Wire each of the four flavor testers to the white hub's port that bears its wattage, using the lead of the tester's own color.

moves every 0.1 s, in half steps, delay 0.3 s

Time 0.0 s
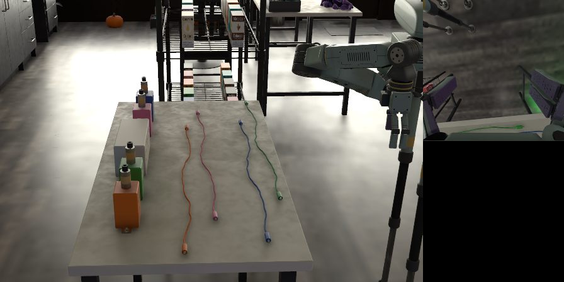C523 R628655630500600500491500400120e576619700

hold
B501501499
B502504498
B504509496
B506513493
B508517491
B510521489
B513525487
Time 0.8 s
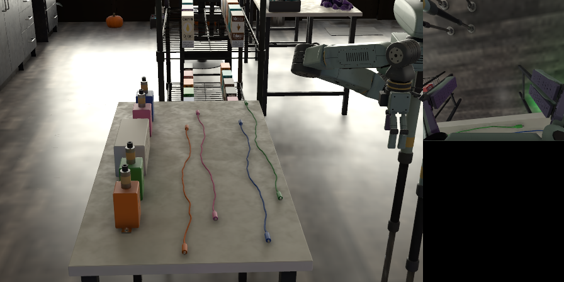C523 R626655628500600500490500400120e574619698

B514528485
B516531483
B517534482
B518537481
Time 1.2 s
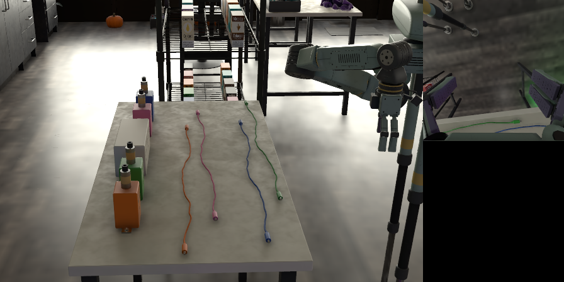C523 R615655621500600500486500401120e567619694

B519538479
B521540478
B522542478
B522543477
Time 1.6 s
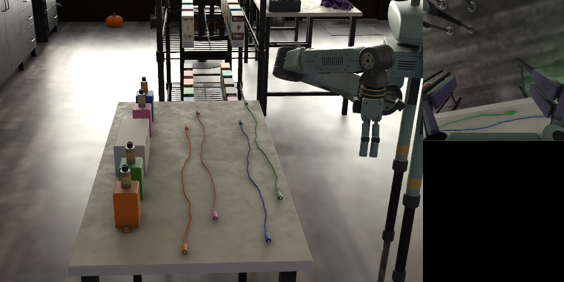C523 R600655612500600500480500402120e556619688

B522543477
B522545476
B522544476
B522544476
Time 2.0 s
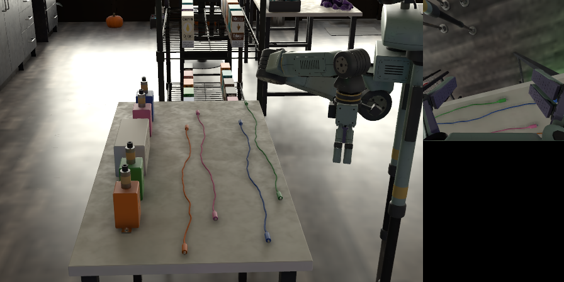C523 R583655604500600500475500403120e542619681

B522542477
B521542478
B520540479
B519537481
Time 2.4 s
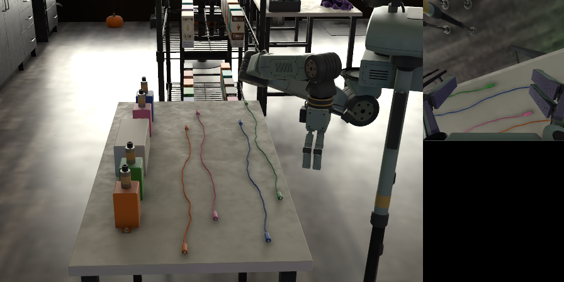C523 R563655596500600500468500405120e528619675

B518534482
B516531483
B514529484
B512525486
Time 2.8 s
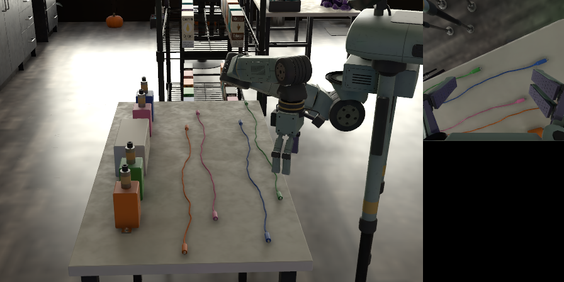C523 R545655589500600500462500407120e515619671

B510521489
B509518491
B507514493
B505510495
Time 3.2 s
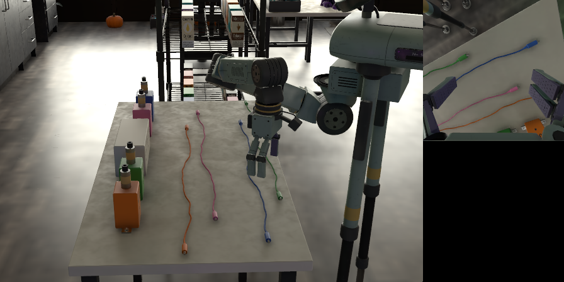C523 R531655585500600500458500409120e507619669

B502506497
hold
hold
hold
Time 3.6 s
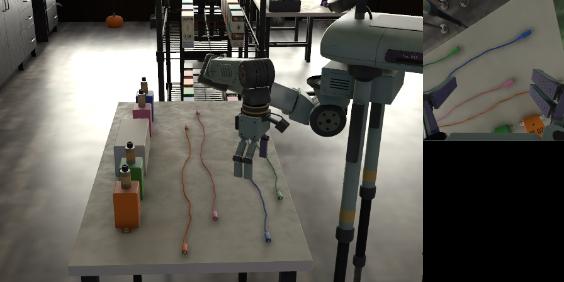C523 R526655584500600500456500410120e503619667

hold
hold
hold
R504500500500500498500
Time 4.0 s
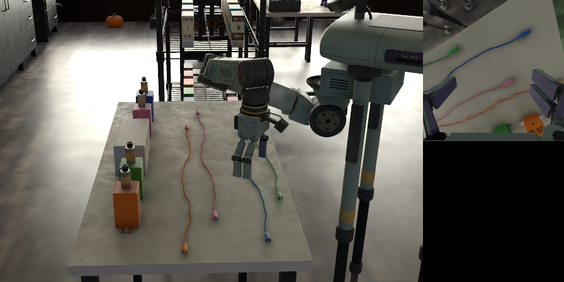C523 R526655584500600500456500410120e503619667

R508502501499500494500
R514504501497500490500e499500510
R522504502495498486500e500500516
R530504503494498482500e500500518
R536504502494500477500e500502522
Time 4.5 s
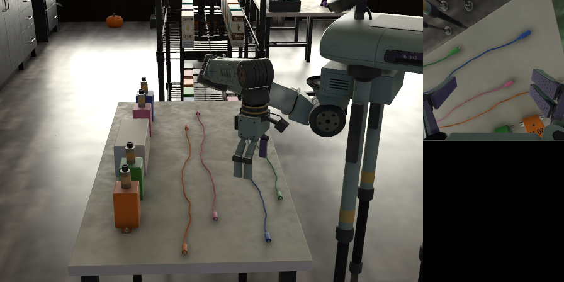C523 R528655584504600499456501410120e503619668

R542500502491502471500e501502526
R548496501491502467500e499506530
R554490501488504463500e499506532
R558484500488506459500e500506538
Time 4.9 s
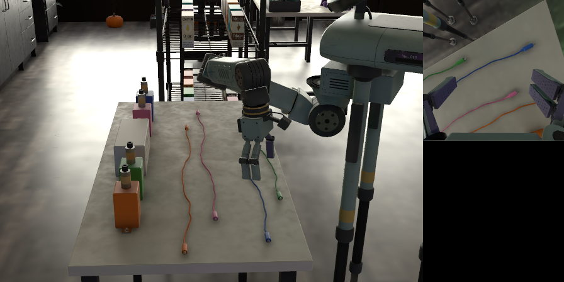C523 R534656584517598495457503410120e503619673

R560474500486508455500e502506542
R560464498485512451500e503510546
R558454494485516447500e505508548
R553440489482520443500e505510552
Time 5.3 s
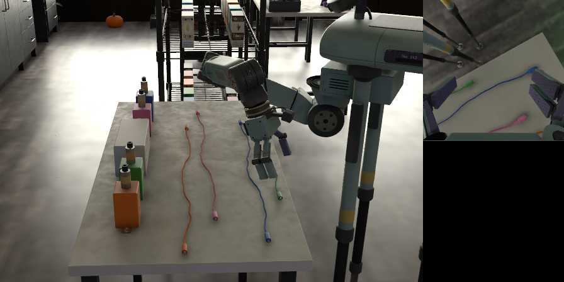C523 R546653584543589486455507411120e503620680

R543430486482526441500e507512556
R528418481484532437500e512510559
R512410479484536435500e514514561
R491406475486540435500e514518561
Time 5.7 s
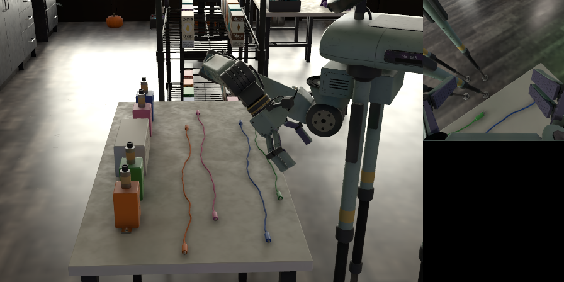C523 R558642582569565469448515416120e505621691

R467408473488546435500e518516563
R441414474492550435500e522512564
R415422478495556432500e527514566
R396440484500558434500e529516566
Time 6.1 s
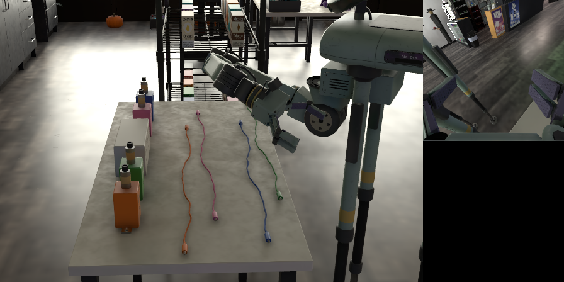C523 R559624578578526443438533429120e509623703

R379462492503560433500e533516565
R365488501509562433500e534516561
R358516512515564432500e536516559
R365544515524562433500e533508547
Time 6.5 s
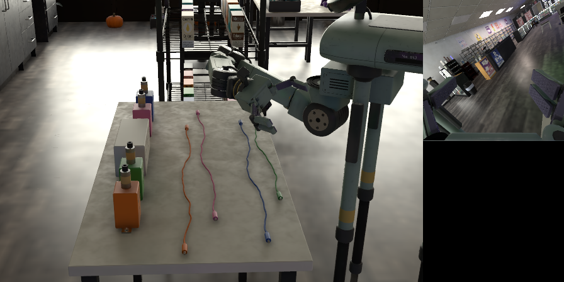C523 R537608573547489412439568459120e515625717

R394570500534554436500
R439580470541542444500e492480479
R488576439544532455500e468468437
R523568425547526467500e457458412
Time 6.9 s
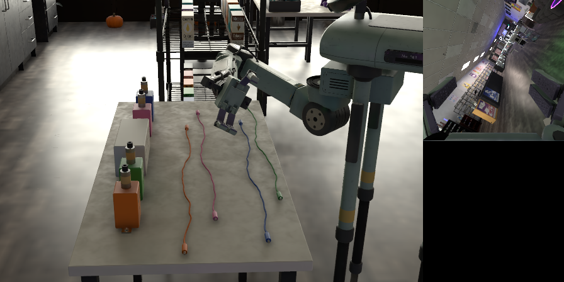C523 R510616575500494400468595495120e522625726

R534560434546524475500e462454403
R526556457542528482500e475454414
R512550483539532488500e487458425
R500544504538534494500e494464438
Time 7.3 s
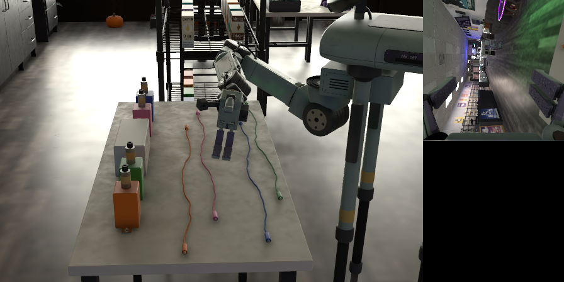C523 R510629563485524404494597525120e514617710

R494536519534536497500e497468446
R489528529532538497500e499470450
R484522542529542493500e502474460
R476518559528548483500e503482470
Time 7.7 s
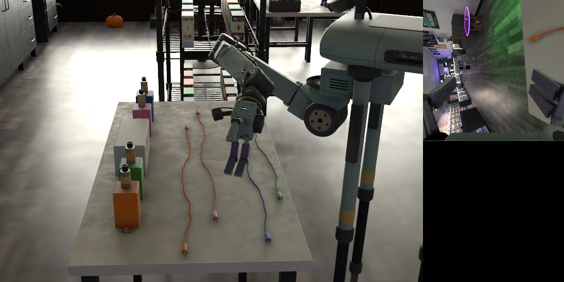C523 R512640561467551421511585551120e512610696

R467514578523554472500e501494488
R463514592520560462500e500500504
R468514602518562454500e501506514
R482508598516556454500e500510520
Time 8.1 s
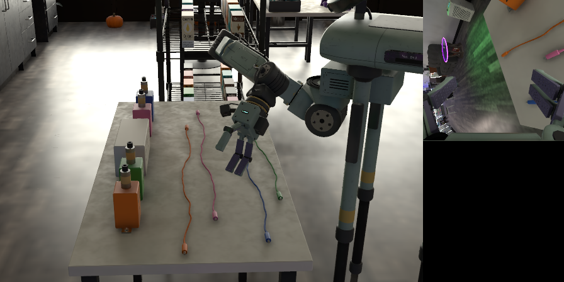C523 R508644571451569447537571560120e512607691

R493504591516550456500e500512522
R502500584514544458500e500512520
R507496576512538461500e500512520
R511490569513534465500e502508518
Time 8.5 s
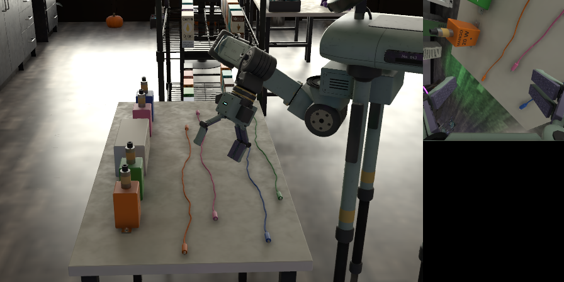C523 R503646592461589476578546542120e512609695

R512488559511528469500e501508514
R513488547510522475500e501508512
R512488541508518479500
R509490533508512481500
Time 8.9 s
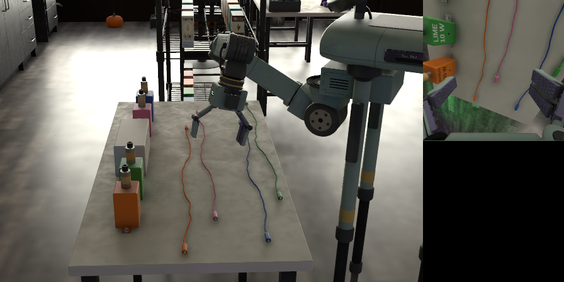C523 R505645608482598492596519521120e512612700

R506492523507508485500
R506494516503506490500
R503496508502504496500
R500500504
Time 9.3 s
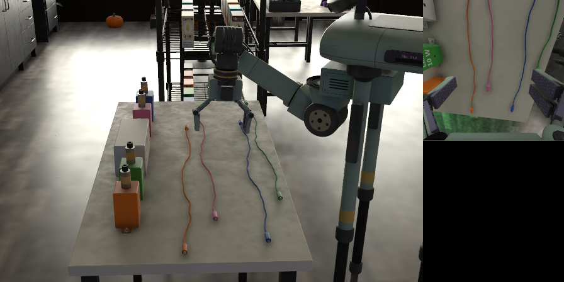C523 R507642617498600499599502510120e513613702

hold
R500500500
hold
R500504496500500500460
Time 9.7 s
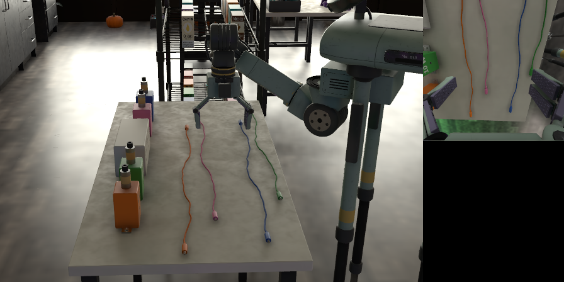C523 R508642618500600500600500509120e513613703

R496516480500500500460
R494530462500500500460
R492546442498500500460
R489558429498500500460
R489564425498500500460
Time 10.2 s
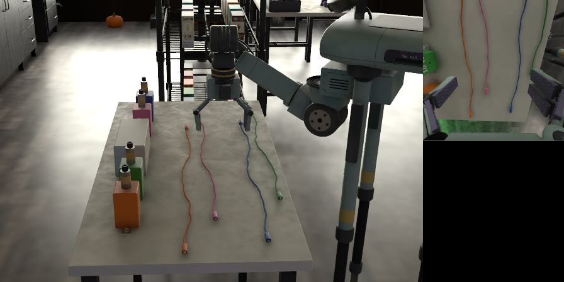C523 R507645614500600500600500509107e511613699

R489562425498500500460
R488562423496502500460
R489558429496502500460e484518443
R492548442498500500468
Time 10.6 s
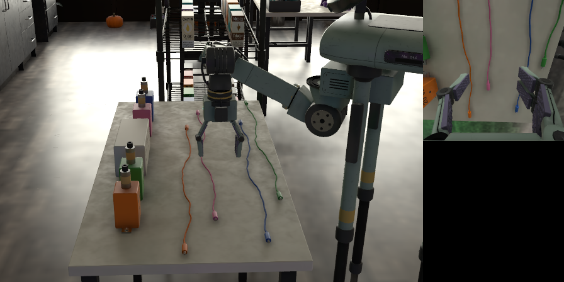C523 R505658599501600500600499508071e505618687

R496536456
R495524470
R496514482
R499506492498500502500
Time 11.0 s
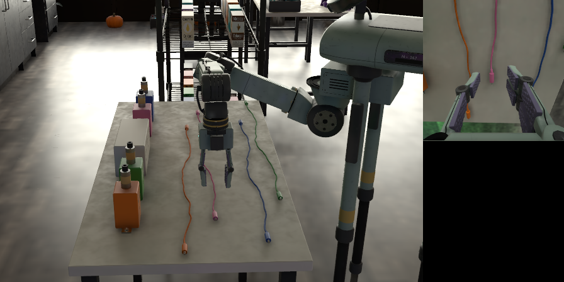C523 R503668587501600499600499508039e502622676

hold
hold
hold
R500512498500500500494
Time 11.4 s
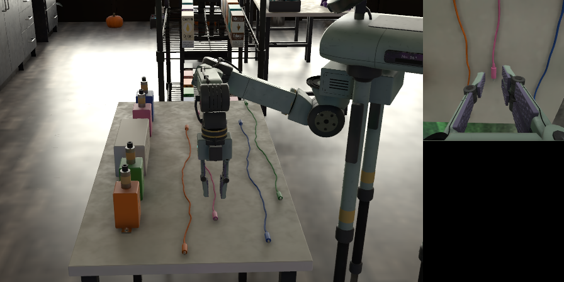C523 R503671583500600498600500508030e502623674

R500528496
R500546496
R500554496e492522503
R502548496e494518503
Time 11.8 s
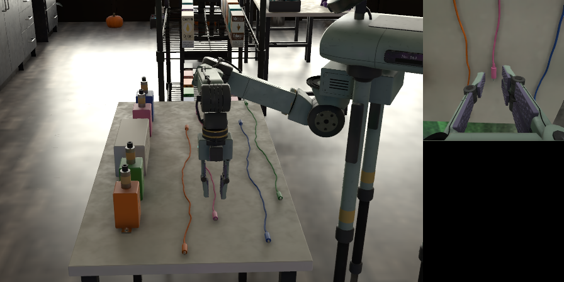C523 R503672583500600498600500508027e501624674

R502534498e496512502
R500520500
R500512500
R500506500
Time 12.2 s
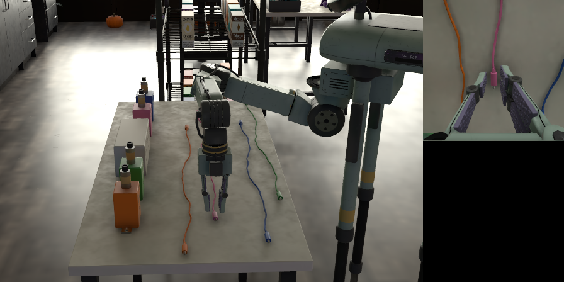C523 R503683582500600498600500508024e500628674

hold
R500500500498500498476
hold
R500500500500500500500
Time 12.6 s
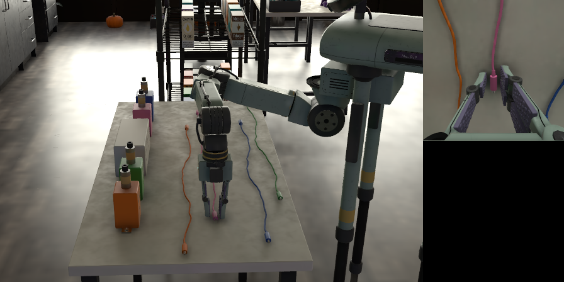C523 R503685582500600498600500508024e500629674

hold
hold
hold
hold
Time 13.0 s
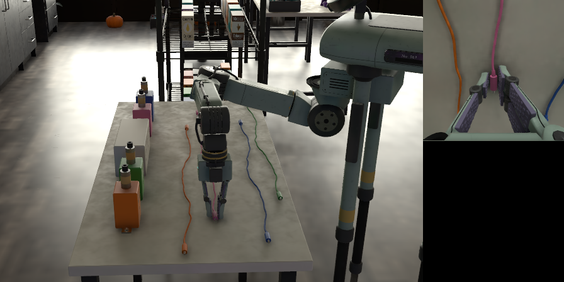C523 R503685582500600498600500508012e500629674

hold
hold
hold
R500478500500506500500
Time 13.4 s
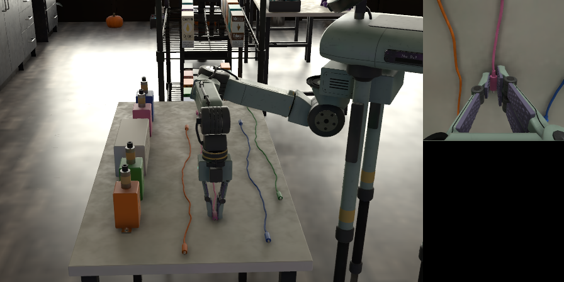C523 R503685582500600498600500508011e500629674

R500454502500512500500
R497428508500522500500e513460505
R494420519500532500500e517450514
R484434546500536500500e518458542
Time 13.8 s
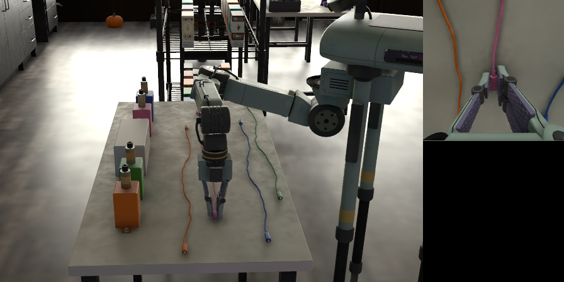C523 R503680582500600498600500504011e500627674

R477460573500538500500e517476569
R471482589500538498500e518488585
R469496593502538498500e523494586
R469500593502538498500e524498582
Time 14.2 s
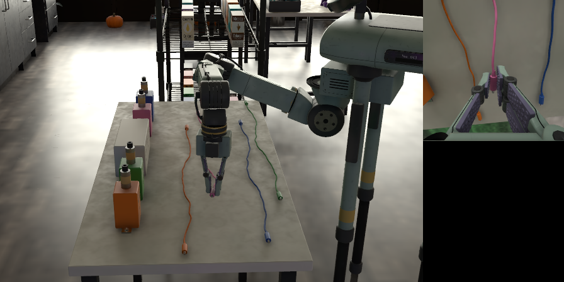C523 R500667592499600497598500478011e504619683

R469500593502538500500e528498582
R469500595502538500500e534498581
R471502593502536500500e535500573
R469500593502536500500e539500573
